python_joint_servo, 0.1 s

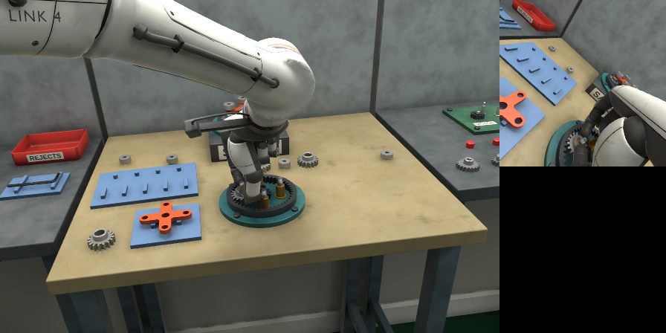R joints 39 16 101 33 53 -97, 608 -273 879, 7 -1 -100, 96 26 7, 6, tips 25 47 155, 26 84 157, 9 64 89, -15 61 79, -31 60 72. Torso joints 363. Base. Camera -70 -291 1289, 88 1 -47, -2 -100 -6
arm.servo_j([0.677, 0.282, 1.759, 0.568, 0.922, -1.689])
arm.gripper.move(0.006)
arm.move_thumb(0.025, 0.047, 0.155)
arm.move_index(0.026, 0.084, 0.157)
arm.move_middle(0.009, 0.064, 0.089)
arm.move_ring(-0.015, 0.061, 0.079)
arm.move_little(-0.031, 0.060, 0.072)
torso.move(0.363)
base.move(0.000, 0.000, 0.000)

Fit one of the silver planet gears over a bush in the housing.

arm.servo_j([0.676, 0.281, 1.759, 0.569, 0.921, -1.688])
arm.gripper.move(0.000)
arm.move_thumb(0.027, 0.055, 0.152)
arm.move_index(0.027, 0.075, 0.153)
arm.move_ring(-0.014, 0.060, 0.080)
